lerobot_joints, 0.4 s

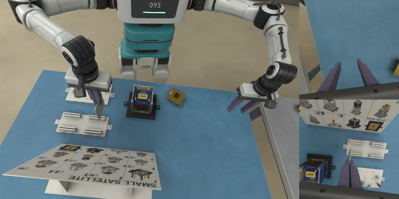R joints 107 44 -97 87 -79 96 56, 510 -257 1050, 0 -1 -100, -23 -97 1, 2. L joints 104 45 -107 70 101 -87 12, 559 349 989, 0 0 -100, -20 -98 0, 52. Torso joints 388. Base. Camera 834 -138 1603, -50 13 -86, 12 99 8
{"right_j1.pos": 106.6, "right_j2.pos": 44.0, "right_j3.pos": -97.1, "right_j4.pos": 87.1, "right_j5.pos": -78.8, "right_j6.pos": 95.5, "right_j7.pos": 56.1, "right_grip.pos": 1, "left_j1.pos": 103.5, "left_j2.pos": 45.4, "left_j3.pos": -106.7, "left_j4.pos": 70.3, "left_j5.pos": 101.2, "left_j6.pos": -86.9, "left_j7.pos": 11.5, "left_grip.pos": 40, "t1.pos": 388.1, "forward.pos": 0.0, "left.pos": 0.0, "turn_left.pos": 0.0}

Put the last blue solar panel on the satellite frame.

{"right_j1.pos": 106.4, "right_j2.pos": 35.0, "right_j3.pos": -92.5, "right_j4.pos": 88.5, "right_j5.pos": -77.0, "right_j6.pos": 97.4, "right_j7.pos": 31.9, "right_grip.pos": 0, "left_j1.pos": 103.5, "left_j2.pos": 45.5, "left_j3.pos": -106.7, "left_j4.pos": 70.3, "left_j5.pos": 101.2, "left_j6.pos": -86.9, "left_j7.pos": 11.5, "left_grip.pos": 40, "t1.pos": 388.1, "forward.pos": 0.0, "left.pos": 0.0, "turn_left.pos": 0.0}
